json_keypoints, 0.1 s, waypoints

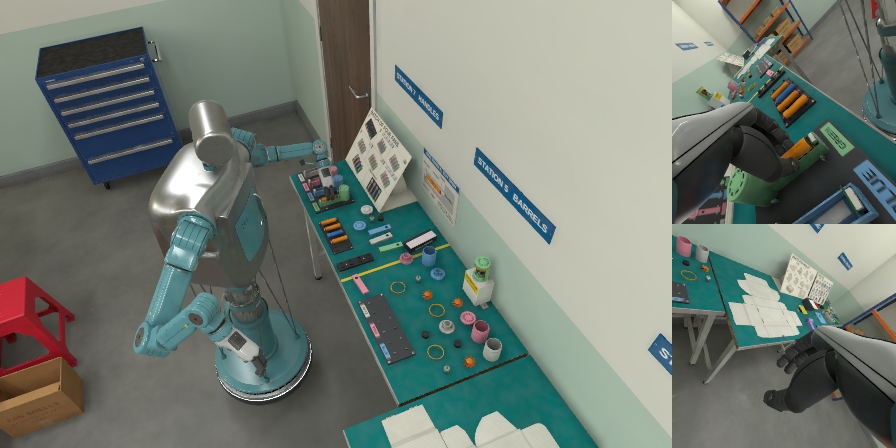R 287 -521 330, 1 0 -100, 91 -42 1, 38, tips 15 20 125, 21 73 125, 4 73 125. L 293 466 49, 5 -7 -100, -50 86 -8, 12, tips 15 -33 124, 21 -60 125, 5 -60 125. Base. Camera 712 -1126 1536, -17 68 -71, 98 17 -7
{"right": {"points": [286.4, -521.1, 450.3, 261.0, -508.6, 330.1, 313.6, -533.1, 330.5], "thumb": [15.1, 20.3, 124.5], "index": [21.3, 73.4, 125.5], "middle": [4.4, 73.5, 124.9]}, "left": {"points": [287.9, 475.1, 168.7, 285.3, 480.4, 47.8, 301.4, 452.6, 50.5], "thumb": [15.4, -33.0, 123.8], "index": [21.2, -60.0, 124.6], "middle": [4.6, -60.4, 125.1]}, "base": [0.0, 0.0, 0.000]}

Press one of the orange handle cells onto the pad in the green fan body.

{"right": {"points": [286.6, -521.1, 449.4, 260.7, -509.2, 329.3, 313.7, -533.1, 329.5], "thumb": [14.5, 18.8, 124.6], "middle": [4.4, 73.7, 125.9]}, "left": {"points": [288.1, 476.0, 168.7, 284.4, 482.0, 47.6, 302.2, 451.3, 50.8], "thumb": [15.8, -30.9, 124.0], "index": [21.3, -62.5, 124.9], "middle": [4.6, -62.4, 125.2]}, "base": [-0.2, -0.1, 0.000]}
